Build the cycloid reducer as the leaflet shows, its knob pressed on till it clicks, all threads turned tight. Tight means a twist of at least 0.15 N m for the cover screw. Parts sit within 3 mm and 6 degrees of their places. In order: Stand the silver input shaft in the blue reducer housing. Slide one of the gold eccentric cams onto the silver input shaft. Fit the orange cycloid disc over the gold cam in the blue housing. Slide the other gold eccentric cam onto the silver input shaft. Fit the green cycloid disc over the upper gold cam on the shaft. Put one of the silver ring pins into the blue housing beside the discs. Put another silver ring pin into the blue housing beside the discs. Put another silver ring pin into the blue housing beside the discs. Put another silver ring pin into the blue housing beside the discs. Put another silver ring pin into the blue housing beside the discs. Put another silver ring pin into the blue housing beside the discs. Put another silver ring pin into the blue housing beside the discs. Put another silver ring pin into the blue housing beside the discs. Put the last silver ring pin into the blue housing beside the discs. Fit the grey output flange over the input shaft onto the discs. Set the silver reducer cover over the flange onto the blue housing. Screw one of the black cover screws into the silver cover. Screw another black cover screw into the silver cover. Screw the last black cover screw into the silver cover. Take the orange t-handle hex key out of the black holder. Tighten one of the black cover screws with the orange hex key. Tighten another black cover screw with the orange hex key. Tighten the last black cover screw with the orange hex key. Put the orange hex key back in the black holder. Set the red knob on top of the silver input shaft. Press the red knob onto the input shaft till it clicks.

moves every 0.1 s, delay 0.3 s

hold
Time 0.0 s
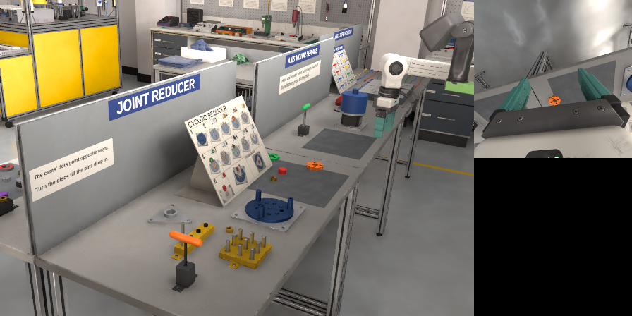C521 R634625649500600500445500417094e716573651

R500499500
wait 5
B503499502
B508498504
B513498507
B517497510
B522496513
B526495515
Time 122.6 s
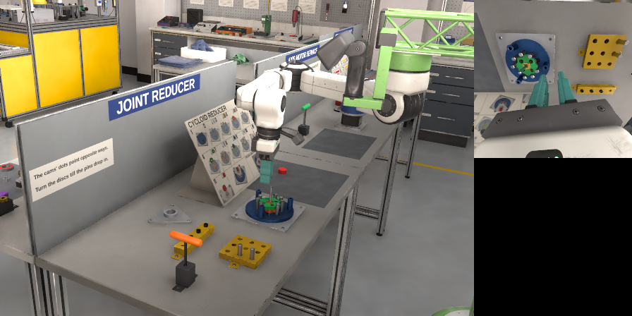C521 R528640566500600501476501403022e549579646

R483514447500493500500
R484518449500492500500
R484521453499491500500
R487525463499491501500
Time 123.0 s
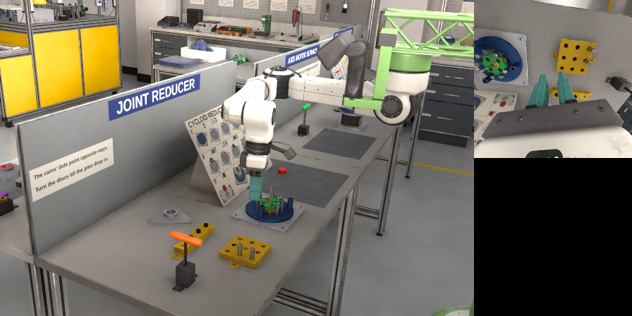C521 R521643544500600500485500401022e536581625

R492529476500491501500
R496533488500494501500e499522487
R498534496
R499528501
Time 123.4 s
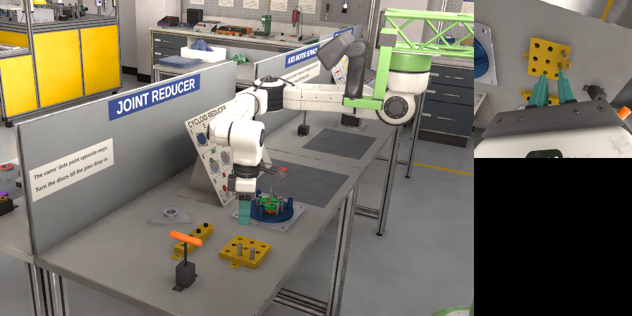C521 R514652525500600500497500400022e529586606

R500517501499500500478
R500509501
R500504500
hold
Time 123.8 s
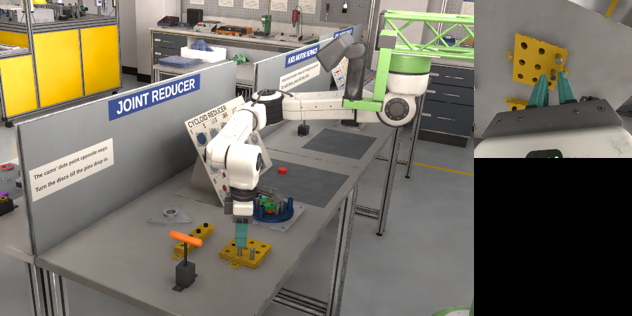C521 R513665522500600500502500400022e529594602

hold
hold
hold
hold
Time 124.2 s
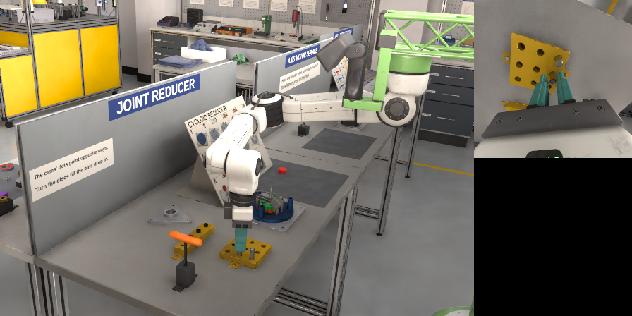C521 R513668522500600500503500400015e530596602

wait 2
R501490500
R501480501
R501472505
R503471512
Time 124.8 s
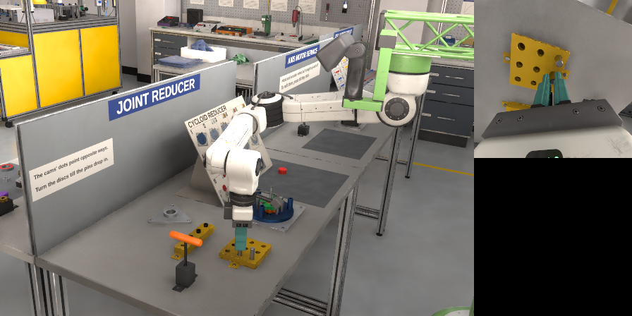C521 R513667522500600500503500400010e530596602

R507473527
R510479543
R513486553
R514489555
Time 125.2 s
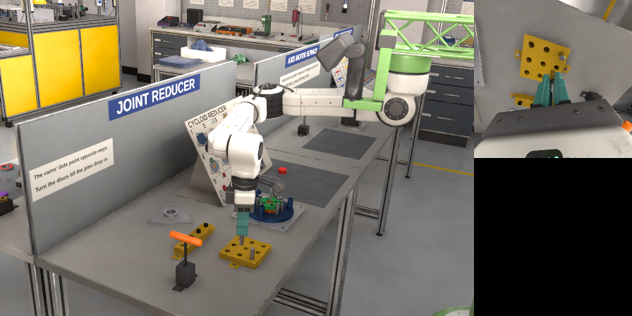C521 R514656525500600500503500400010e529590605

R514492555
R513493556e528497552
R513495556e532498551
R513496556e535498547
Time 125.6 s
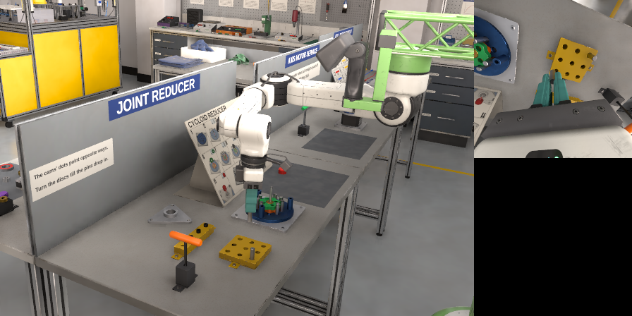C521 R519650547499600499503499400010e536585625

R513498556
R514500556
R514502555
R513505554
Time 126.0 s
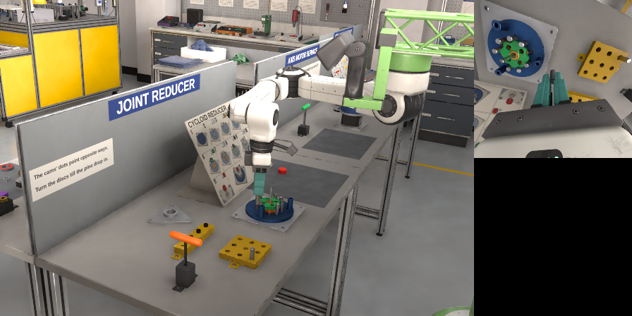C521 R525649570500600500503500400010e550584646

R511510547
R509514537
R505515521
R502513509
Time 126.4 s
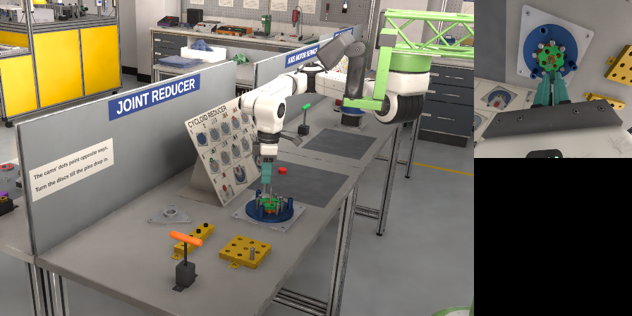C521 R531650592500600500503500400010e569583663

R500507501
R500502500
R500500500
hold
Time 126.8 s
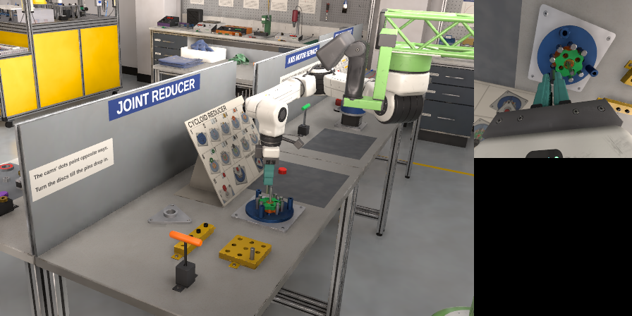C521 R533656600500600500503500400010e579585668

hold
R500503499
R500507499
R500510499
R501510500
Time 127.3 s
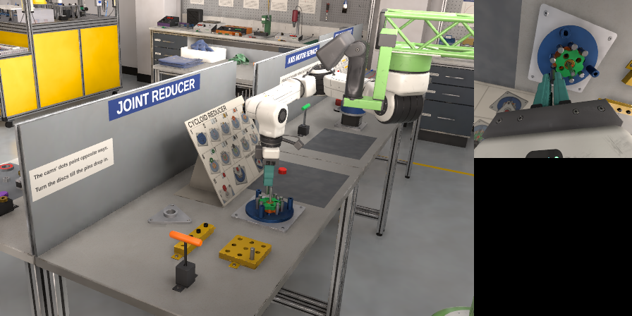C521 R533656600500600500502500400010e579585668

R501511500
R500511500e499510498
R500510500
R500509500
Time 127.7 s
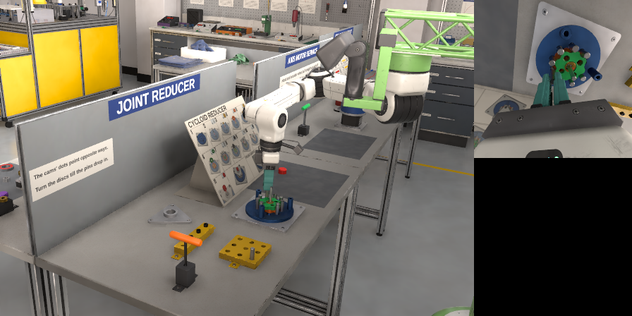C521 R534660600500600500503500400010e578587668

R500508500
R500508500
R500505500
hold
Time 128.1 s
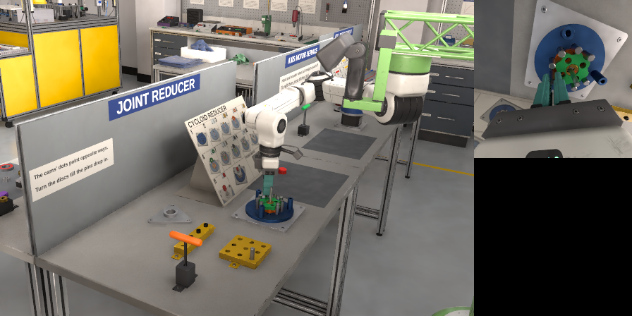C521 R533665600500600500502500400010e578591668

hold
R500500500500500500510
R500499500500500500507
hold
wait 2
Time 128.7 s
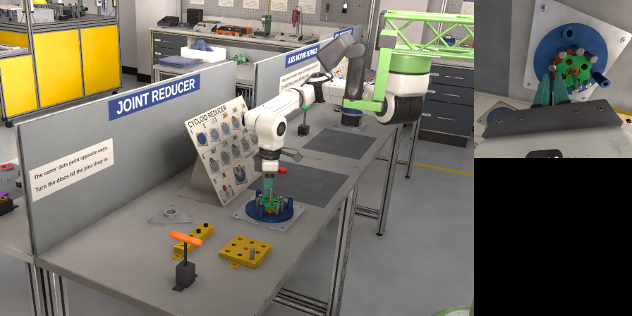C521 R533667600500600500503500400010e578592668

hold
hold
hold
R501491500
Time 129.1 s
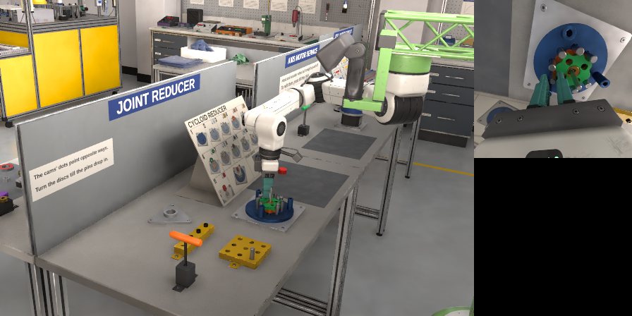C521 R533666600500600500503500400017e578592668

R501480499500500500505
R500465498
R499456494
R497455482500499500500
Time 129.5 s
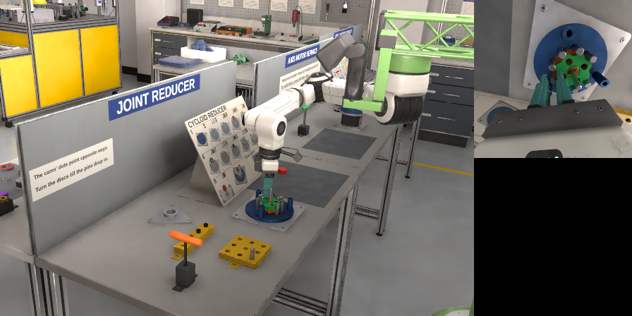C521 R533665600500600500503500400017e578591668

R496462468
R495474455500498500500e460488472
R494483448e455496466
R493491444500499500500
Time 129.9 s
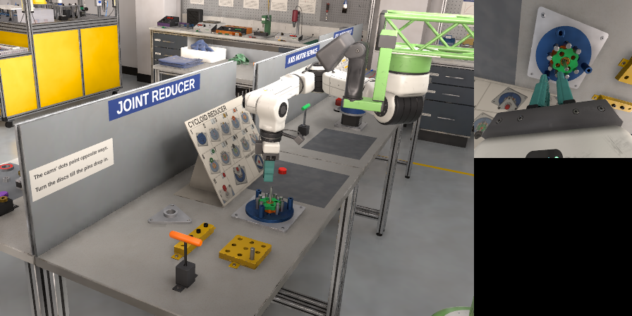C521 R533649597500600500503500400022e576581667

R492496443
R493500443500499500500
R493503443
R493506443500499500500
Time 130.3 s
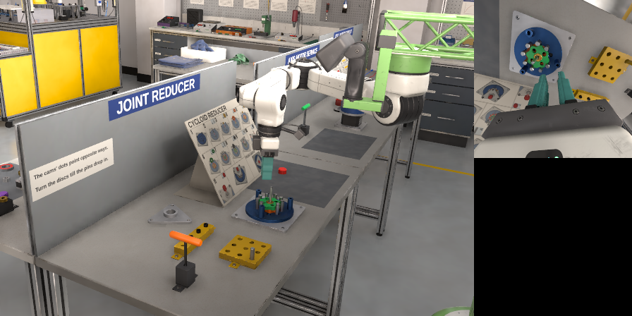C521 R530641576500600500505500400022e558578654

R493508444
R493510444499499501500
R493512445499499501500
R493516447500498500500
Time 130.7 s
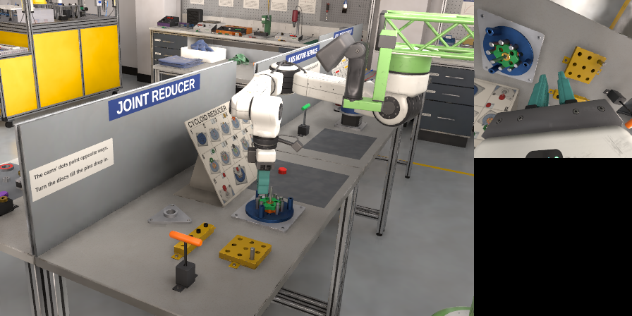C521 R526642553500600501506501400022e541578633

R493520450
R495524461
R497528474499499501500
R498533488
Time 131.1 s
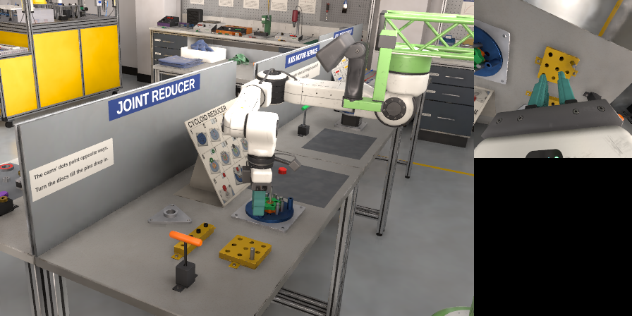C521 R523647530500600501508501400022e531581611

R499534496
R500527501
R500518501
R500508500
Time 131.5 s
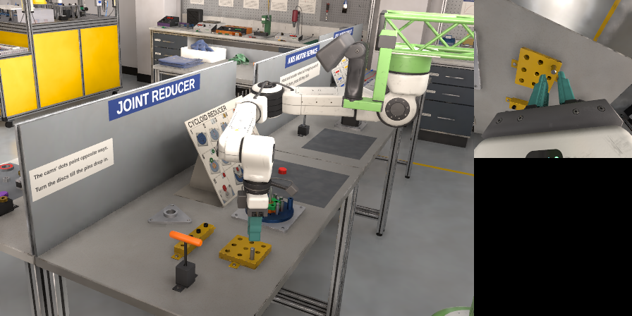C521 R521659518500600500509500400022e528588599

hold
hold
R500500500500500500478
hold
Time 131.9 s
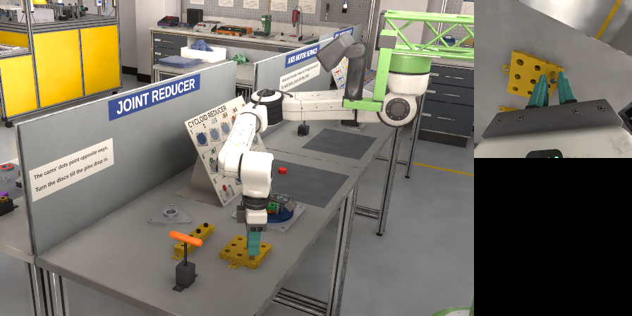C521 R521667518500600500509500400022e529593599

hold
R501500500
hold
hold
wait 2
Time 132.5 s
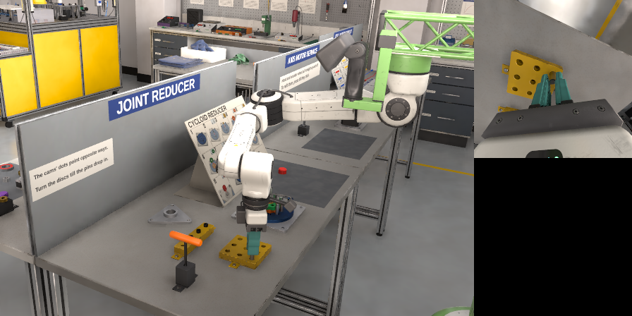C521 R521668518500600500509500400011e529593598

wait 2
R500491500
R500482501e500495504
R500472503e500489506
R502469508
R505472522
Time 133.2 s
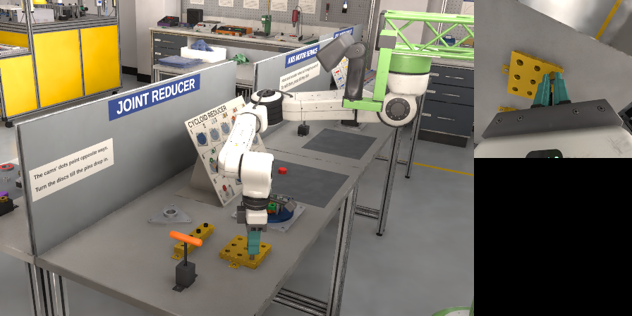C521 R521667518500600500509500400010e529592599

R508479537
R509485548
R511489552
R511493554
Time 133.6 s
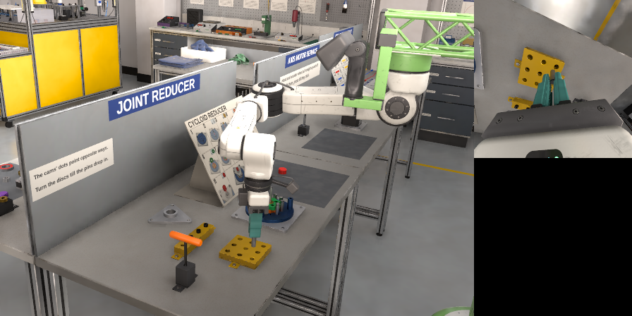C521 R522655522499600500509500400010e529587604

R511495555
R511498555
R511500554
R510502554
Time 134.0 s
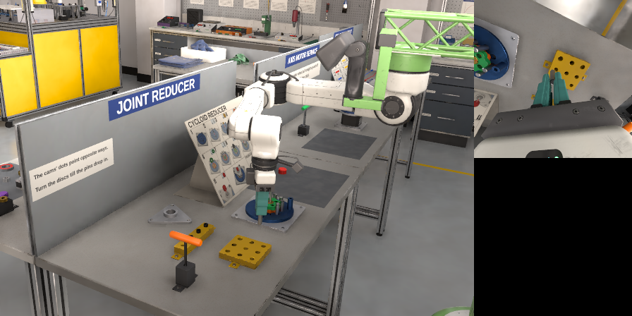C521 R526650543499600500509500400010e536583624

R510504552e537503545
R509508546e535505538
R507512536
R504512521
